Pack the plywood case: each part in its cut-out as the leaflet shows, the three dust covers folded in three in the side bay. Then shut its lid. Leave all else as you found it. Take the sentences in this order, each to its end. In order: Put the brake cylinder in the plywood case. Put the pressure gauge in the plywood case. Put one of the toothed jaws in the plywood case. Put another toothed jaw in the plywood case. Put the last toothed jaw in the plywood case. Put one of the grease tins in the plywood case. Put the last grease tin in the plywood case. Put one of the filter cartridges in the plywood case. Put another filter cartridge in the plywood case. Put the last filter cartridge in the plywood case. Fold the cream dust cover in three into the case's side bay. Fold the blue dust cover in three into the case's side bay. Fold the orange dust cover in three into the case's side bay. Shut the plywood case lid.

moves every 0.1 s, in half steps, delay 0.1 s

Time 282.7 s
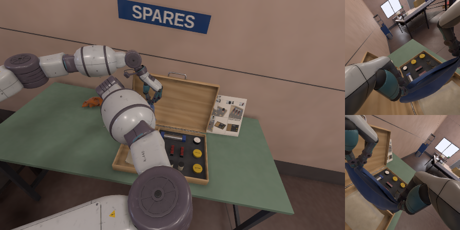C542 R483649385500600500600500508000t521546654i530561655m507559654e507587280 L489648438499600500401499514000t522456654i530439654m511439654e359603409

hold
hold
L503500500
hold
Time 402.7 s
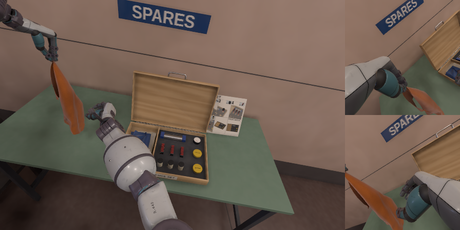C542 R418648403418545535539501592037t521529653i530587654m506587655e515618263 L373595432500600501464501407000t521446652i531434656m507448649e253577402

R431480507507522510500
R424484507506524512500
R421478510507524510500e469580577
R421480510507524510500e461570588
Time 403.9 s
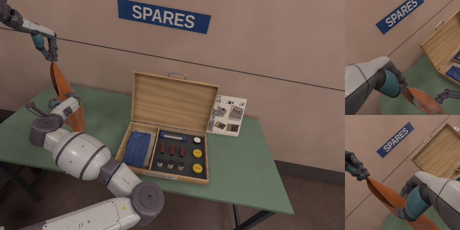C542 R383637408433526570572501569037t521529653i530587654m506587654e496654302 L372595432500600501464500407000t521446652i531434656m507448649e253577402

hold
hold
R497500500
hold
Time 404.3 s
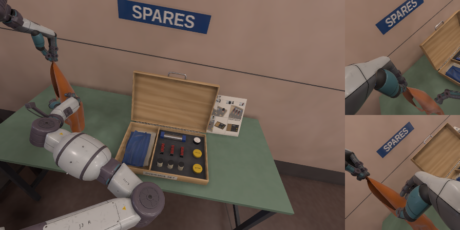C542 R383637408433526570572501569037t521529653i530587654m506587654e496654302 L372595432500600501464500407000t521446652i531434656m507448649e253577402

R498500499
hold
hold
hold
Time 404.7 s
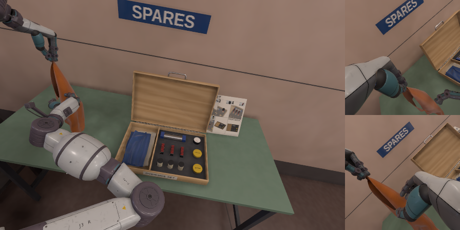C542 R382637408433526570572501569037t521529653i530587654m506587654e496655302 L372595432500600501464501407000t521446652i531434656m507448649e253577402

hold
hold
hold
hold
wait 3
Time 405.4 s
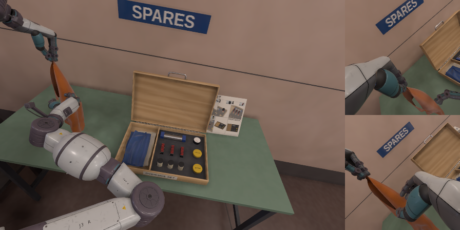C542 R382637408433526570572501569037t521529653i530587654m506587654e496655302 L372595432500600501464501407000t521446652i531434656m507448649e253577402

hold
hold
hold
hold
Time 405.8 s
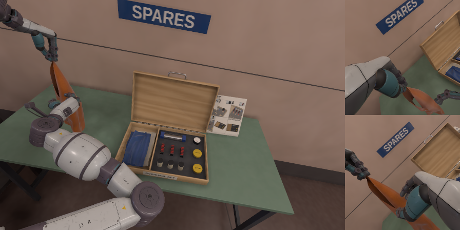C542 R382637408433526570572501569037t521529653i530587654m506587654e496655302 L373595432500600501464501407000t521446652i531434656m507448649e253577402

hold
hold
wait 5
R482482504500512500500
R466464510501522498500
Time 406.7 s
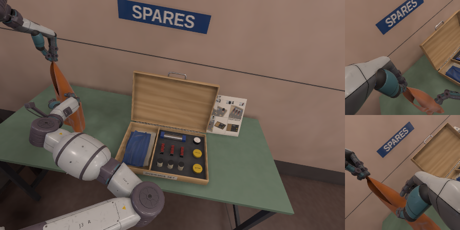C542 R383637408434526570573501568037t521529653i530587654m506587654e496655302 L373595432500600501464501407000t521446652i531434656m507448649e253577402

R453458513501524498500
R454462516501524498500e424504598
R461466514500522500500e420520587
R468470514500520500500e426514575
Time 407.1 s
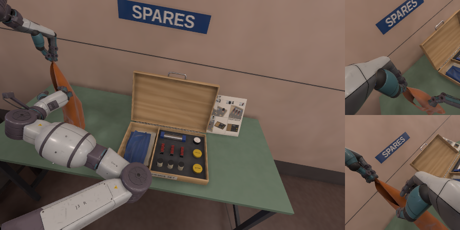C542 R374629411446526580583500556037t521529653i530587654m506587654e484655320 L372595432500600501464500407000t521446652i531434656m507448649e253577402

R472476515500514500500e442498559
R474482516501510498500e458488544
R477492518e471492531
R482496519e478496521
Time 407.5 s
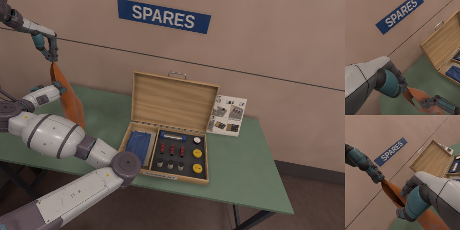C542 R368624415454526585588499548037t521529653i530587654m506587654e470655334 L372595432500600501464501407000t521446652i531434656m507448649e253576402

R483498520e483498517
R486498519e484496515
R486498519e485496514
R486498522e486498512
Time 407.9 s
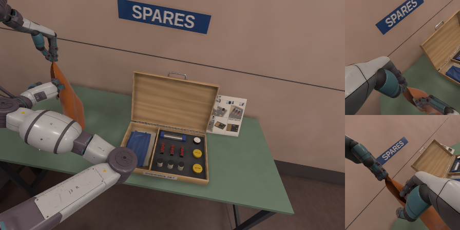C542 R366624418454526585588499547037t521529653i530587654m506587654e467655336 L373595432500600501464500407000t521446652i531434656m507448649e253577402

R488496523e487496511
R492500524e491496509
R495500524
R498500520
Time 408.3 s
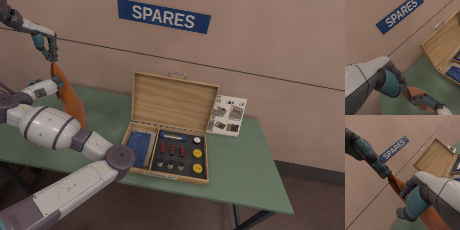C542 R363624424454526585588499547037t521529653i530587654m506587654e464654339 L372595432500600501464500407000t521446652i531434656m507448649e253577402

R498498513
hold
hold
hold
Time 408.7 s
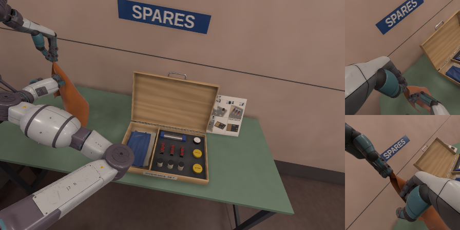C542 R363623426454526585588499548037t521529653i530587654m506587654e463654339 L372595432500600501464501407000t521446652i531434656m507448649e253577402

hold
hold
R503500500
hold
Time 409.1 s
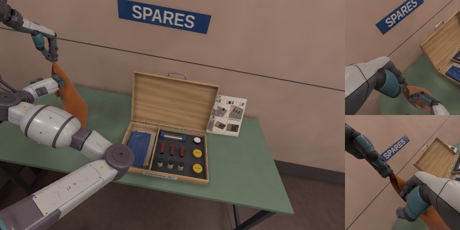C542 R363623426454526585588499548037t521529653i530587654m506587654e464654339 L373595432500600501464501407000t521446652i531434656m507448649e253577402

hold
hold
hold
hold
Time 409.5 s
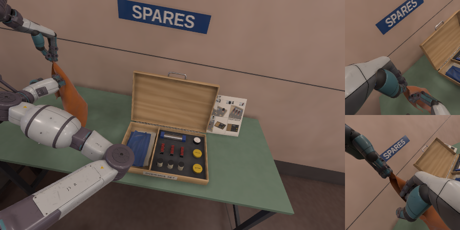C542 R363623426454526585588499547037t521529653i530587654m506587654e464654339 L373595432500600501464501407000t521446652i531434656m507448649e253577402

hold
hold
hold
hold
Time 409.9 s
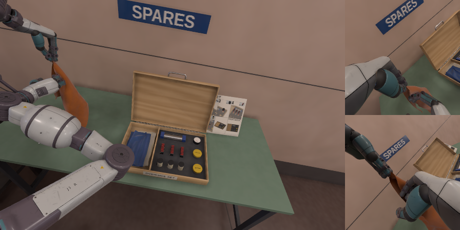C542 R363623426454526585588499547037t521529653i530587654m506587654e464654339 L373595432500600501464500407000t521446652i531434656m507448649e253577402

hold
hold
hold
hold
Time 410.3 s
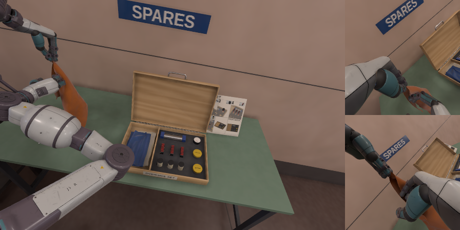C542 R363623426454526585588499548037t521529653i530587654m506587654e464654339 L372595432500600501464501407000t521446652i531434656m507448649e253577402

hold
hold
hold
hold
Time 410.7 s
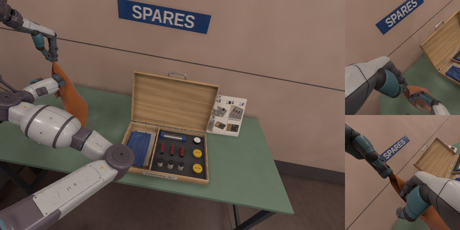C542 R363623426454526585588499548037t521529653i530587654m506587654e464654339 L373595432500600501464501407000t521446652i531434656m507448649e253577402

hold
hold
hold
hold
